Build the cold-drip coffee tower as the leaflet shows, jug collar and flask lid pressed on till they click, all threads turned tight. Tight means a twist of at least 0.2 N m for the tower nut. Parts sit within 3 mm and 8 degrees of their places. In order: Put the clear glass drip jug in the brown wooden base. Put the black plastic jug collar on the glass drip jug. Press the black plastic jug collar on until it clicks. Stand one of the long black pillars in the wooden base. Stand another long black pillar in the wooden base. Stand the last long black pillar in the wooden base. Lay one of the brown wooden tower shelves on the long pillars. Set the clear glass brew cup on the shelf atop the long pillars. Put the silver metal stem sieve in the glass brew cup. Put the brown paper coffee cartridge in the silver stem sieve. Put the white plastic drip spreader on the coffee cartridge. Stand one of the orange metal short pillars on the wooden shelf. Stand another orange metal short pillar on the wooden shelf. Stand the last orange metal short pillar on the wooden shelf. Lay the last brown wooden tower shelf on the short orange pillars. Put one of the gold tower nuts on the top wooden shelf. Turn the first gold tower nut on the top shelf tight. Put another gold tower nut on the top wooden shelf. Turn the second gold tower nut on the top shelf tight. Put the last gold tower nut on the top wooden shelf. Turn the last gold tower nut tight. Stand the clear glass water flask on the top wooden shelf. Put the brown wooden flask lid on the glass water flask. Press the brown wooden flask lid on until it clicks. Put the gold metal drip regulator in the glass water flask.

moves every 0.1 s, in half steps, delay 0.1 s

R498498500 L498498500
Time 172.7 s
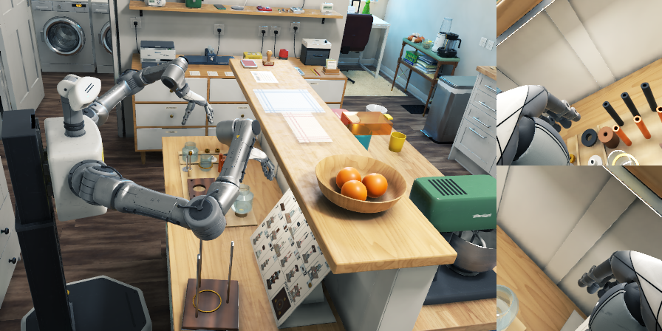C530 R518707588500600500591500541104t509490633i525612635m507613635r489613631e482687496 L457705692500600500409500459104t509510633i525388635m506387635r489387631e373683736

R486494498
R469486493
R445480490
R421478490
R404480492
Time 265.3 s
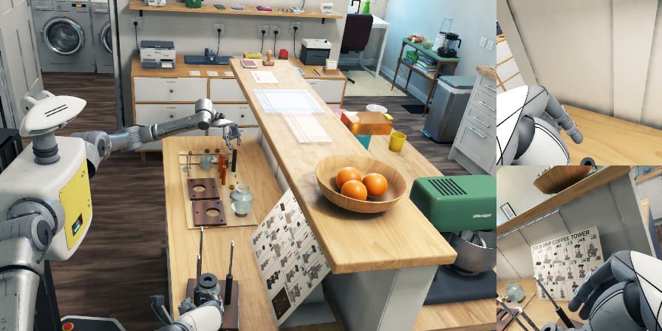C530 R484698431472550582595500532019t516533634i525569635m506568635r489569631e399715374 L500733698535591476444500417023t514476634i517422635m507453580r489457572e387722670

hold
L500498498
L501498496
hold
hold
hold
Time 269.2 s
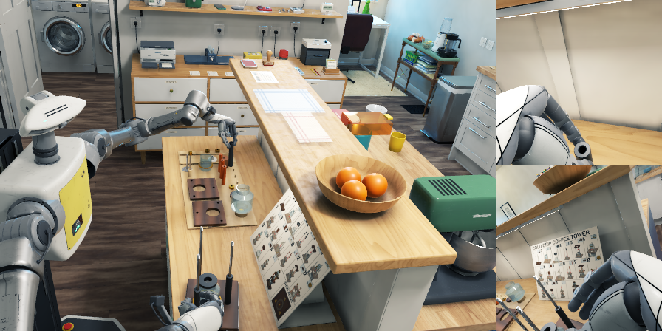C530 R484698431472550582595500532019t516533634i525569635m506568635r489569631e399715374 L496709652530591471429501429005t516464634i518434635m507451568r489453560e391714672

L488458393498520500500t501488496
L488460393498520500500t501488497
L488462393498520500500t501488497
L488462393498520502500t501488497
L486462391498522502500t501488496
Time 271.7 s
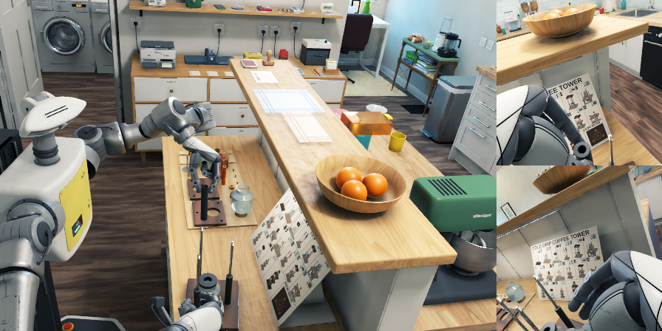C530 R484698431472549582595500532019t516533634i525569635m506568635r489569631e399715374 L481672509501591459400500496005t516464634i518434635m507451567r489453560e466663610

hold
hold
L497498504498500500500
hold
L495502503
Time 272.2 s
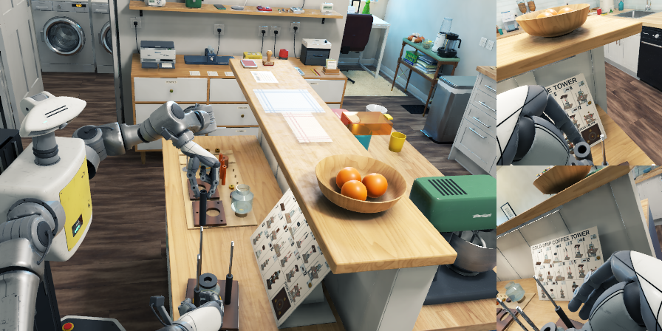C530 R484698431472550582595500532019t516533634i525569635m506568635r489569631e399715374 L480673507501591458400500497005t516464634i518434635m507451567r489453560e467664608

L495508503
L495512503
L495512503
L497510504
L497510504500500502500
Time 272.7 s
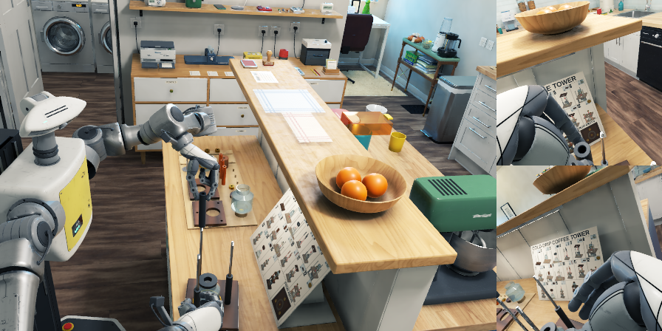C530 R484698431472550582595500532019t516533634i525569635m506568635r489569631e399715374 L480676507501591458400500497005t516464634i518434635m507451567r489453560e467666608

hold
L498502502
hold
hold
L498494502
L498488502
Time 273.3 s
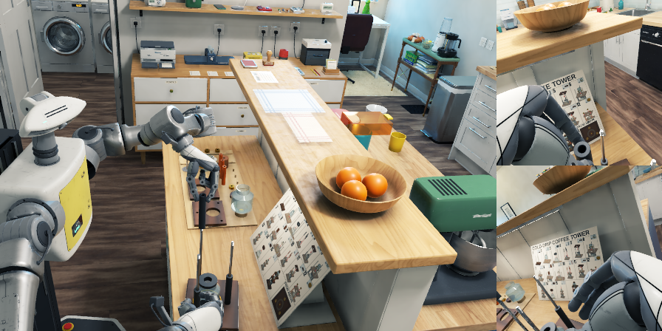C530 R484698431472550582595500532019t516533634i525569635m506568635r489569631e399715374 L480677507501591458400499497005t516464634i518434635m507451567r489453560e467667609

L498488502
hold
hold
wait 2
L497498504
L495498505
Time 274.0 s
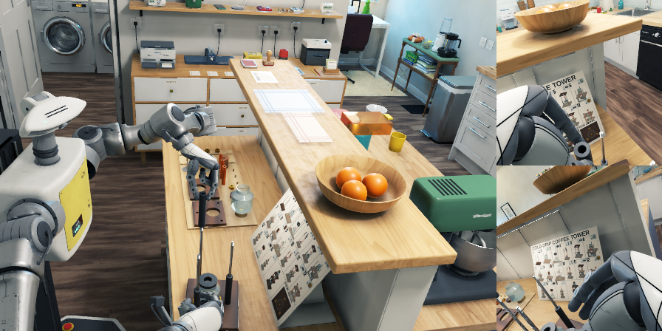C530 R484698431472550582595500532019t516533634i525569635m506568635r489569631e399715374 L480675507500591458400499497005t516464634i518434635m507451567r489453560e467665608

L495498505
hold
hold
L497500504500500498500
L498502502502500498500
L498506502
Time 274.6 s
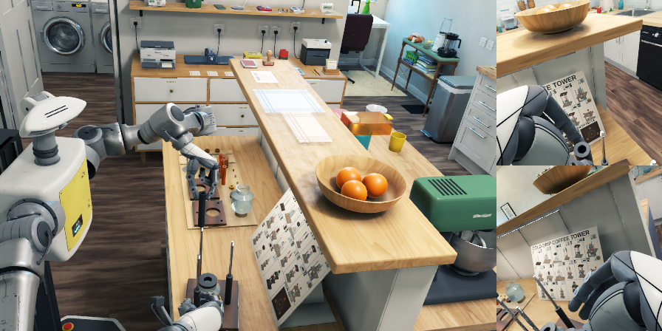C530 R484698431472550582595500532019t516533634i525569635m506568635r489569631e399715374 L480675507501591458400499497005t516464634i518434635m507451567r489453560e467665609

L498510502
L497508504
hold
hold
L498498502
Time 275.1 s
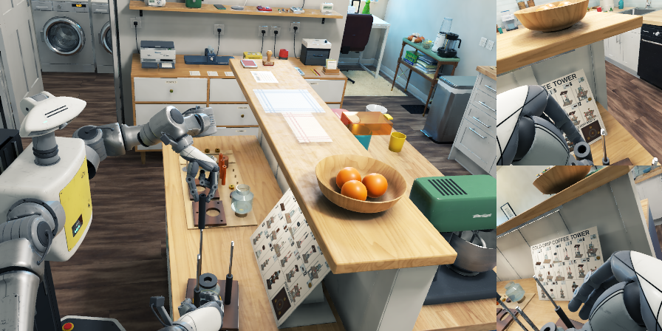C530 R484698431472550582595500532019t516533634i525569635m506568635r489569631e399715374 L480677507501591459400500497005t516464634i518434635m507451567r489453560e467666609

hold
L498502502
L498506502
L497514504
L497516504
L498510502
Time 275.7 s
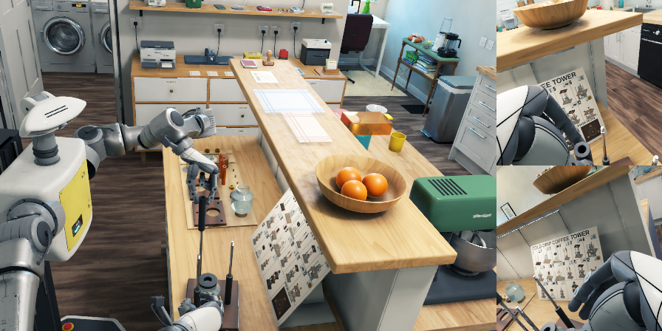C530 R484698431472550582595500532019t516533634i525569635m506568635r489569631e399715374 L480680507501591459400499497005t516464634i518434635m507451567r489453560e468668609

hold
L496500501
hold
hold
hold
L497520504
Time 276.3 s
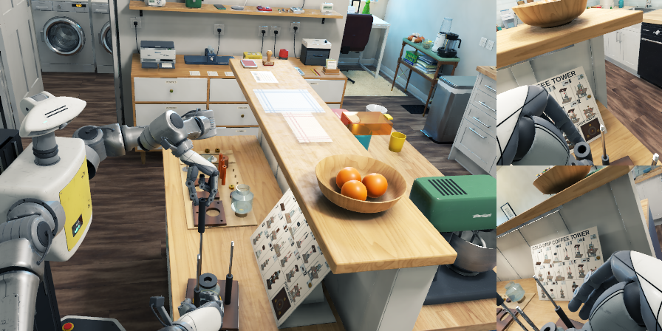C530 R484698431472550582595500532019t516533634i525569635m506568635r489569631e399715374 L480681507501591459400500497005t516464634i518434635m507451567r489453560e468669609

L498544502
L500568502
L500580502
L497588504
L495590503
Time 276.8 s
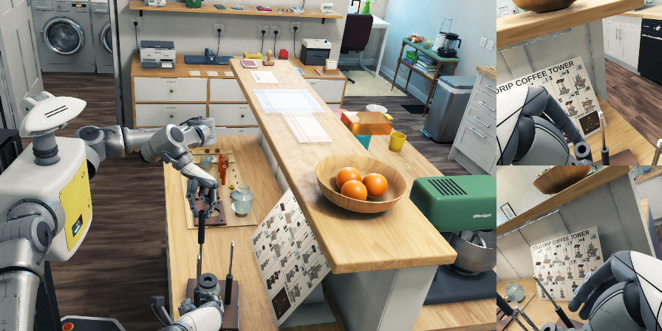C530 R484698431472550582595500532019t516533634i525569635m506568635r489569631e399715374 L480694507501591459400500497005t516464634i518434635m507451567r489453560e468678610

L496588501
L498588502e492564511
L498588502
L497588504
L498588502
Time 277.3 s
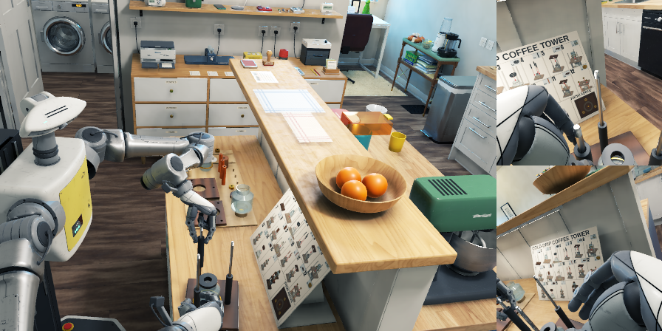C530 R484698431472550582595500532019t516533634i525569635m506568635r489569631e399715374 L480718507501591459400500497005t516464634i518434635m507451567r489453560e467696612

L498584502
L498568502e485548506
L497548504e489530506
L497524504
hold
